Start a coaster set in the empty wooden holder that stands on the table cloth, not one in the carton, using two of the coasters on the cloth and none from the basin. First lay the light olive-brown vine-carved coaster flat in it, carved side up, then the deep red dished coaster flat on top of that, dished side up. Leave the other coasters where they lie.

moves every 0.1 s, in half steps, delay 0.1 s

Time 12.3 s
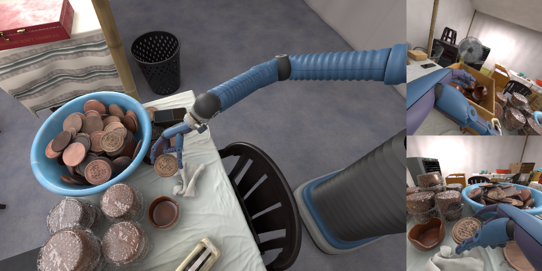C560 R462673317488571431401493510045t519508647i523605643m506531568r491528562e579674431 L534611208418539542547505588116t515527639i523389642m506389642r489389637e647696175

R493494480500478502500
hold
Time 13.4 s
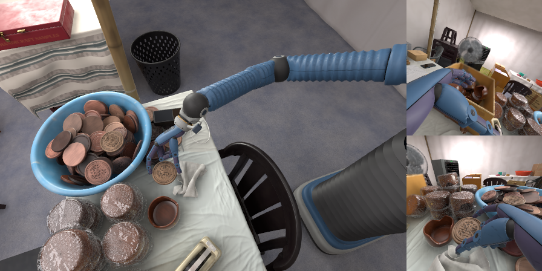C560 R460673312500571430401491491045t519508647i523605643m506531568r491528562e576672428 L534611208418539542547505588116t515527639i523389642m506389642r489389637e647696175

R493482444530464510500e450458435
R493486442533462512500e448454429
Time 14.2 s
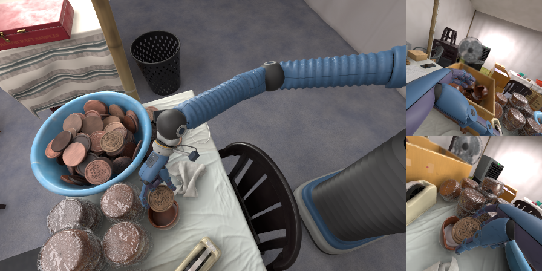C560 R458670290509595470424486436045t519508647i523605643m506531568r491528562e559657402 L534611208418539541547505588116t515527639i523389642m506389642r489389637e647696175

R502508460517476521500
R503520474513486519500
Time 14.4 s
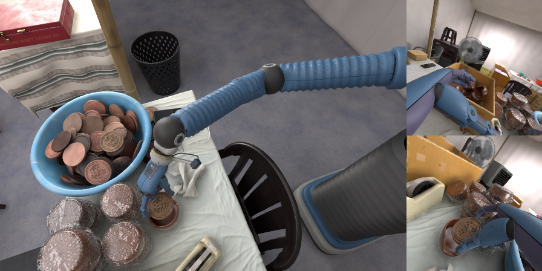C560 R457670285503597478434485427045t519508647i523605643m506531568r491528562e557654396 L534611208418539542547505588116t515527639i523389642m506389642r489389637e647696175

R505532488511494515500
R504536494507500510500
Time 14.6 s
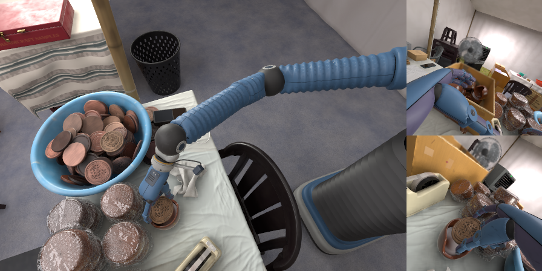C560 R457673283498598482438485423045t519508647i523605643m506531568r491528562e557654394 L534611208418539542547505588116t515527639i523389642m506389642r489389637e647696175

R504532498504502506500e502512498
R502528500504502504500
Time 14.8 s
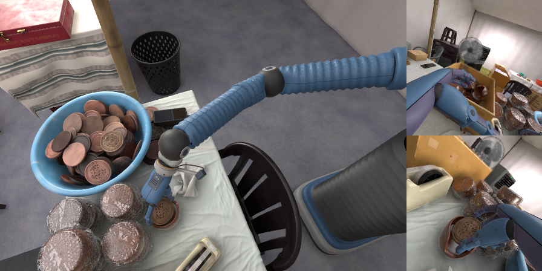C560 R457678283495599485438485423045t519508647i523605643m506531568r491528562e557656394 L534611208418539542547505588116t515527639i523389642m506389642r489389637e647696175

R502520502 L504496500
R504518500
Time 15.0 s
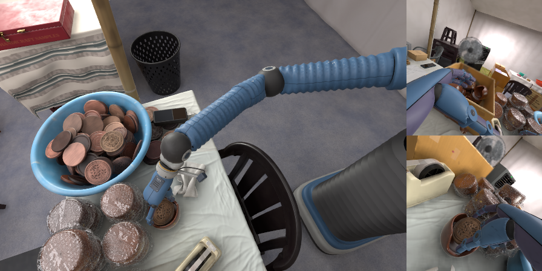C560 R457681283494599486438485423045t519508647i523605643m506531568r491528562e557656395 L534611208418539542547505588116t515527639i523389642m506389642r489389637e647696175

R502514500500500502500
R502508500
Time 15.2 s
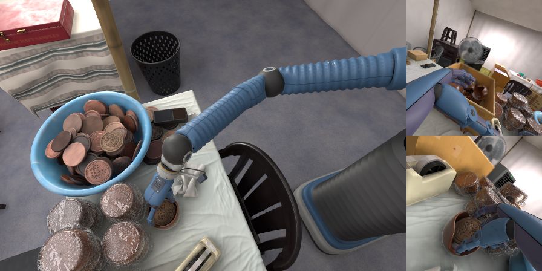C560 R457683283494599486438485423045t519508647i523605643m506531568r491528562e558658395 L534611208418539542547505588116t515527639i523389642m506389642r489389637e647696175

R502502498
L502496500
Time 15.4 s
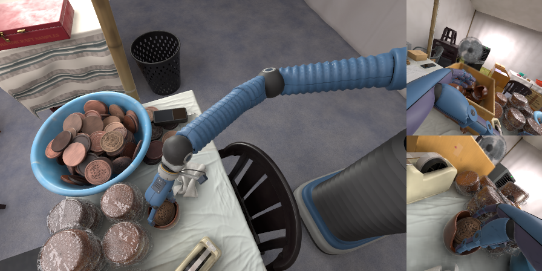C560 R457684283493599486438485423045t519508647i523605643m506531568r491528562e558658395 L534611208418539542547505588116t515527639i523389642m506389642r489389637e647696175

hold
hold
Rt504499500i500502500
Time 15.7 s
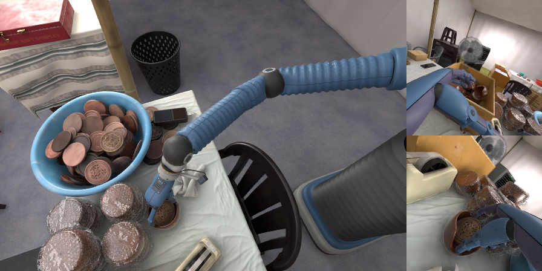C560 R457684283493599486438485423045t519508647i523605643m506531568r491528562e558658395 L534611208418539542547505588116t515527639i523389642m506389642r489389637e647696175

R502496502
Rt504499500i499502500
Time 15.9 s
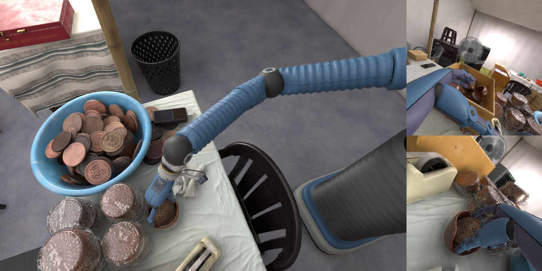C560 R457684283493599486438485423047t521507647i523606643m506531568r491528562e558658395 L534611208418539542547505588116t515527639i523389642m506389642r489389637e647696175

Rt504499500i499502500
Rt502499500i500502500
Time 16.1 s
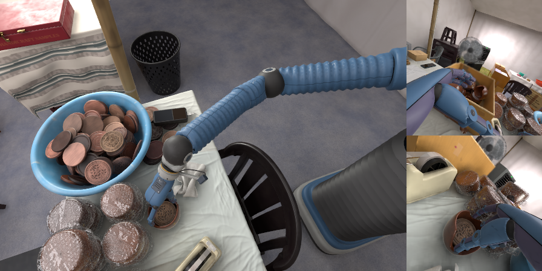C560 R457684283493599486438485423047t523507647i523607643m506531568r491528562e558658395 L534611208418539542547505588116t515527639i523389642m506389642r489389637e647696175

Rt501499500i501503500
hold
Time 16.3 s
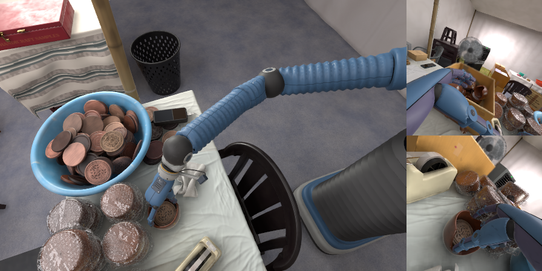C560 R457684283493599486438485423049t525506647i523609643m506531568r491528562e558658395 L534611208418539542547505588116t515527639i523389642m506389642r489389637e647696175

hold
Rt500499500i500501499
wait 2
R502484500t499491498
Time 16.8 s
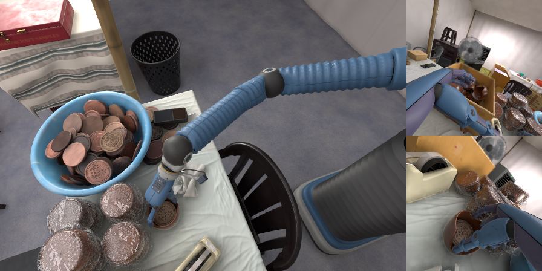C560 R457684283493599486438485423051t525505647i523611642m506531568r491528562e558658395 L534611208418539542547505588116t515527639i523389642m506389642r489389637e647696175

R502470500t499492498
R504456500
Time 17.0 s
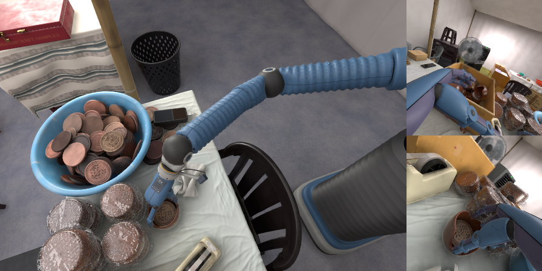C560 R457683283493599486438485423056t524501646i523611642m506531568r491528562e558658395 L534611208418539542547505588116t515527639i523389642m506389642r489389637e647696175

R504448502500502498500t499495499
R505448512496508494500t499495500
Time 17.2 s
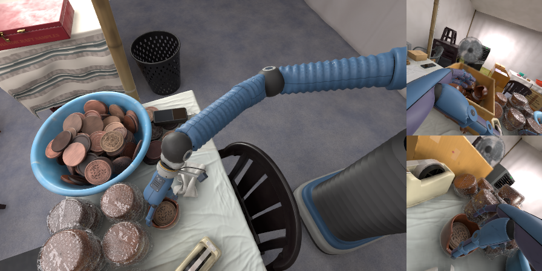C560 R457678283493599486438485423059t524497645i523611642m506531568r491528562e557657395 L534611208418539542547505588116t515527639i523389642m506389642r489389637e647696175

R509454525491516489500
R516470543485526481500t499495499
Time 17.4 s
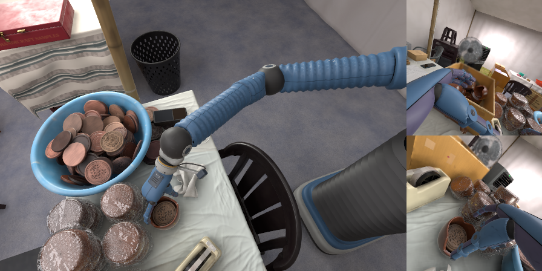C560 R458673284495599484434485426062t523494645i523611642m506531568r491528562e557655396 L534611208418539542547505588116t515527639i523389642m506389642r489389637e647696175

R519480555481532477500t499491497e515510549
R521488563475536477500t499489496e523518561
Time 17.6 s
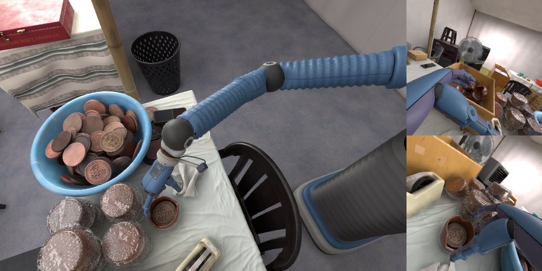C560 R460671289501598479426486434065t523491645i523611642m506531568r491528562e558655400 L534611208418539542547505588116t515527639i523389642m506389642r489389637e647696175

R522490565473538476500t499494497
R526494566471540478500
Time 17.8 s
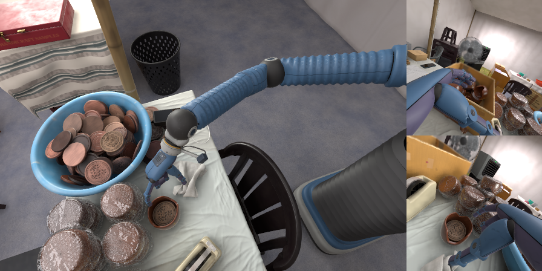C560 R462670295505595469417487446072t522484642i523611642m506531568r491528562e560656407 L534611208418539542547505588116t515527639i523389642m506389642r489389637e647696175

R529494564469540482500
R529496564467540484500
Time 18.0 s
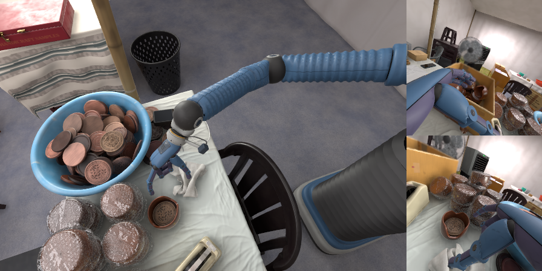C560 R465669301507591458409488460072t522484641i523611642m506531568r491528562e564659415 L534611208418539542547505588116t515527639i523389642m506389642r489389637e647696175

R527494562467540486500
R525498561470542490500
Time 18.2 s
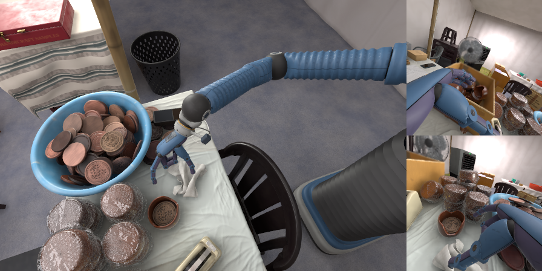C560 R467669307504585447404490476072t522484641i523611642m506531568r491528562e569663423 L534611208418539542547505588116t515527639i523389642m506389642r489389637e647696175

R521502559476544493500
R513506559482548495500
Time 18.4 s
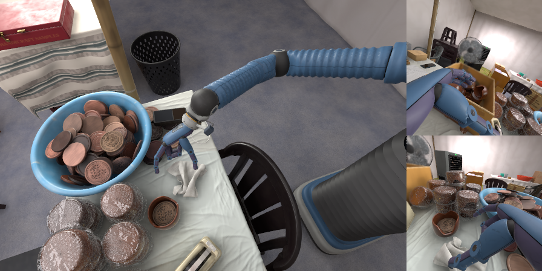C560 R469669314498579438401491492072t522484641i523611642m506531568r491528562e575666431 L534611208418539542547505588116t515527639i523389642m506389642r489389637e647696175

R507508556488550495500e532520534
R503512554492552496500e525520521
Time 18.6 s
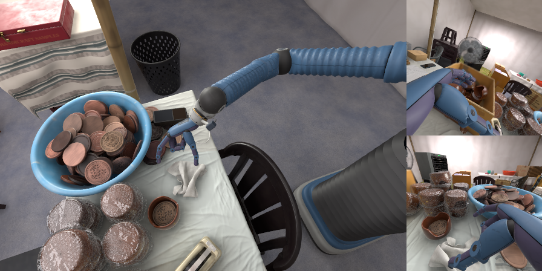C560 R469669320488575435401493510072t522484641i523611642m506531568r491528562e580669436 L534611208418539542547505588116t515527639i523389642m506389642r489389637e647696175

R497510556492554496500e520524509
R491514556492554498500e516528499
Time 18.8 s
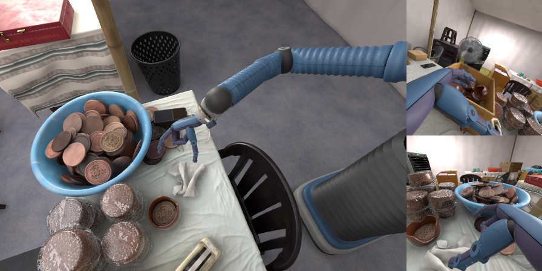C560 R469671326477574436404495529072t522484641i523611642m506531568r491528562e583671440 L534611208418539542547505588116t515527639i523389642m506389642r489389637e647696175

R481516557492552498500
R469518556490552497500
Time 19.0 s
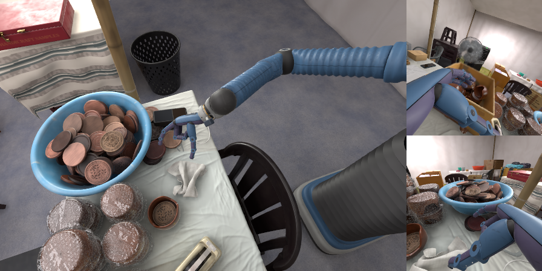C560 R467672332465572439412497547072t522484641i523611642m506531568r491528562e585673441 L534611208418539542547505588116t515527639i523389642m506389642r489389637e647696175

R459520556490550499500
R459518550492544500500
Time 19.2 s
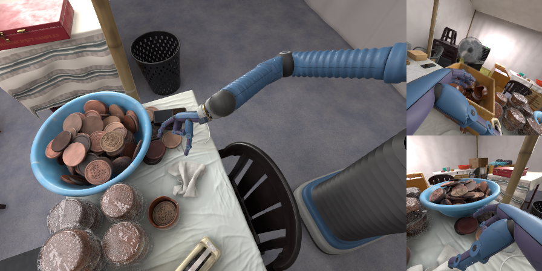C560 R462674339455569443422501562072t522484641i523611642m506531568r491528562e586676439 L534611208418539542547505588116t515527639i523389642m506389642r489389637e647696175

R468512538494536500500e491516473
R481504521496522500500
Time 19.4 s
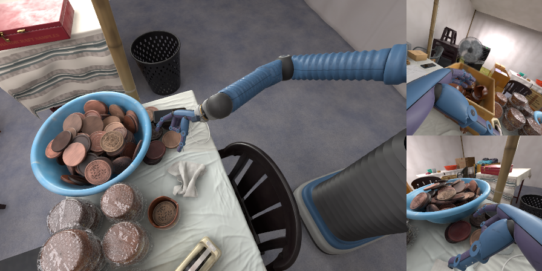C560 R458677344448568448432503573072t522484641i523611642m506531568r491528562e586679437 L534611208418539542547505588116t515527639i523389642m506389642r489389637e647696175

R494498508
hold
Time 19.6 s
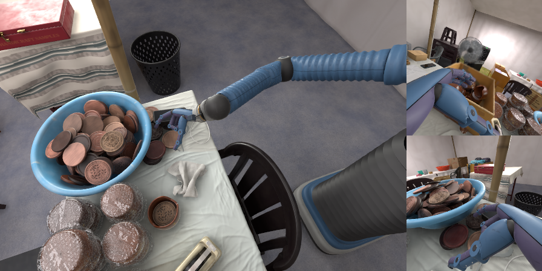C560 R456677346444567451436504577072t522484641i523611642m506531568r491528562e585680435 L534611208418539542547505588116t515527639i523389642m506389642r489389637e647696175

hold
hold
R483516485
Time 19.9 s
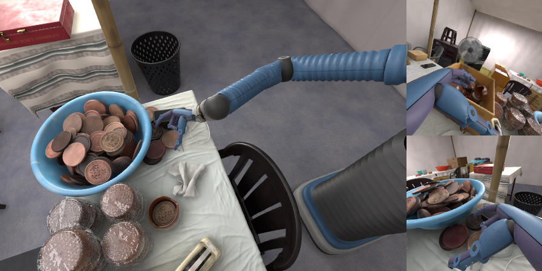C560 R456677346444567451437504577072t522484641i523611642m506531568r491528562e585680435 L534611208418539542547505588116t515527639i523389642m506389642r489389637e647696175

R466536470502500502500
R458548462
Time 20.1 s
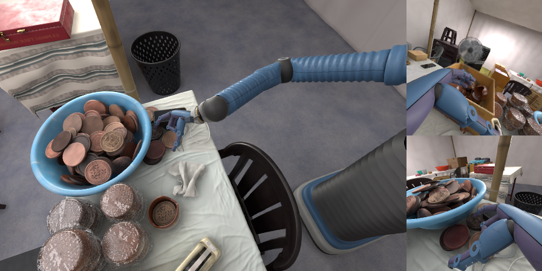C560 R453680344444567451436504577072t522484641i523611642m506531568r491528562e585680434 L534611208418539541547505588116t515527639i523389642m506389642r489389637e647696175

R462544466
R473534474e486512463
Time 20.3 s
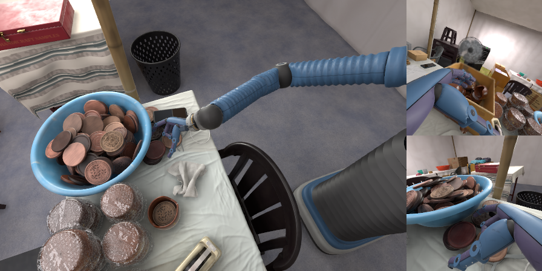C560 R449685341444567452436503577072t522484641i523611642m506531568r491528562e583683428 L534611208418539542547505588116t515527639i523389642m506389642r489389637e647696175

R485522483
R492506494
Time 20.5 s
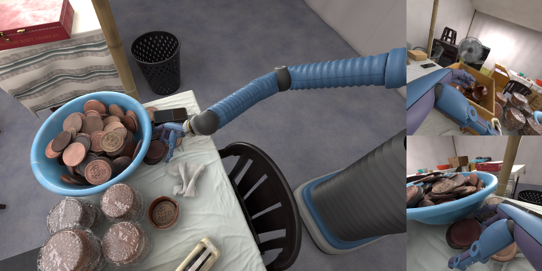C560 R446689339444567452437503577072t522484641i523611642m506531568r491528562e581684425 L534611208418539542547505588116t515527639i523389642m506389642r489389637e647696175

R498500496
hold
